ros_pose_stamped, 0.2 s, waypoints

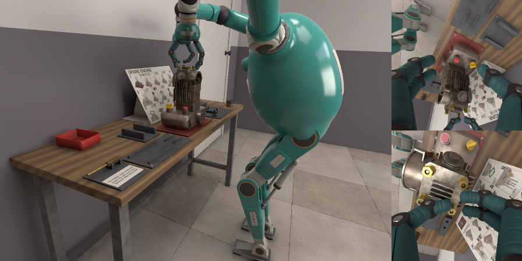R 464 109 989, 0 0 -100, 92 40 0, 12, tips 0 -15 130, 12 12 130, -12 15 131. L 327 326 1003, 11 -24 -97, 91 42 0, 63, tips 0 41 145, 12 -39 147, -12 -39 147. Base. Camera -89 1158 1063, 38 -86 -33, -91 -42 4
right_pose: {position: {x: 0.4642, y: 0.1088, z: 0.9891}, orientation: {x: -0.546, y: -0.838, z: 0.000, w: 0.000}}
right_gripper: {position: 0.0115}
right_thumb: {thumb_x: 0.0000, thumb_y: -0.0151, thumb_z: 0.1298}
right_index: {index_x: 0.0115, index_y: 0.0122, index_z: 0.1298}
right_middle: {middle_x: -0.0115, middle_y: 0.0148, middle_z: 0.1312}
left_pose: {position: {x: 0.3268, y: 0.3257, z: 1.0027}, orientation: {x: 0.534, y: 0.835, z: -0.070, w: 0.112}}
left_gripper: {position: 0.0628}
left_thumb: {thumb_x: 0.0000, thumb_y: 0.0406, thumb_z: 0.1455}
left_index: {index_x: 0.0115, index_y: -0.0394, index_z: 0.1467}
left_middle: {middle_x: -0.0115, middle_y: -0.0391, middle_z: 0.1466}
base: {forward: 0.0000, left: 0.0000, turn_left: 0.000}

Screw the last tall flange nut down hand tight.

right_pose: {position: {x: 0.4624, y: 0.1227, z: 0.9881}, orientation: {x: -0.327, y: -0.945, z: 0.000, w: 0.000}}
right_gripper: {position: 0.0111}
right_thumb: {thumb_x: 0.0000, thumb_y: -0.0150, thumb_z: 0.1298}
right_index: {index_x: 0.0115, index_y: 0.0129, index_z: 0.1301}
right_middle: {middle_x: -0.0115, middle_y: 0.0145, middle_z: 0.1314}
left_pose: {position: {x: 0.3268, y: 0.3255, z: 1.0027}, orientation: {x: 0.534, y: 0.835, z: -0.070, w: 0.112}}
left_gripper: {position: 0.0633}
left_thumb: {thumb_x: 0.0000, thumb_y: 0.0407, thumb_z: 0.1455}
left_index: {index_x: 0.0115, index_y: -0.0400, index_z: 0.1467}
left_middle: {middle_x: -0.0115, middle_y: -0.0393, middle_z: 0.1466}
base: {forward: 0.0001, left: 0.0000, turn_left: 0.000}
